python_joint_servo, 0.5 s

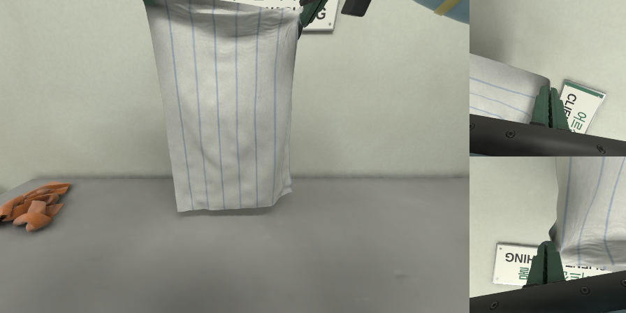R joints 158 17 -69 60 -123 80 -162, 700 -154 529, 93 1 -37, -14 94 -31, 2. L joints 160 14 -63 51 54 -83 -57, 695 172 562, 93 1 -38, 37 2 93, 2. Torso joints 277. Base. Head 0 24. Camera 245 0 412, 91 0 -41, 0 -100 0
right.servo_j([2.758, 0.303, -1.198, 1.040, -2.144, 1.404, -2.820])
right.gripper.move(0.002)
left.servo_j([2.788, 0.250, -1.097, 0.898, 0.941, -1.447, -1.002])
left.gripper.move(0.002)
torso.move(0.277)
base.move(0.000, 0.000, 0.000)
head.move(-0.002, 0.422)

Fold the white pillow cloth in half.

right.servo_j([2.745, 0.272, -1.212, 0.958, -2.170, 1.332, -2.847])
left.servo_j([2.776, 0.207, -1.100, 0.797, 0.915, -1.363, -1.040])
left.gripper.move(0.000)
